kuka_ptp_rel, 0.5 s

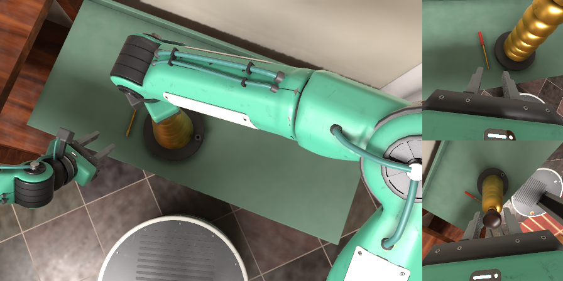R joints 120 9 -124 98 119 -61 129, 541 11 342, 0 0 -100, -84 -55 0, 44. L joints 77 56 -117 131 16 -47 73, 473 165 156, 53 -35 -77, -56 -83 0, 38. Torso joints 692. Base. Camera 368 -99 1081, 14 1 -99, 9 -100 1

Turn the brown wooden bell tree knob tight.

R: PTP_REL {A1 -5.63, A2 3.09, A3 7.02, A4 -0.19, A5 -6.42, A6 -6.22, A7 -56.79}
L: PTP_REL {A1 -0.03, A2 0.03, A3 -0.01, A4 0.00, A5 -0.06, A6 0.03, A7 0.01}
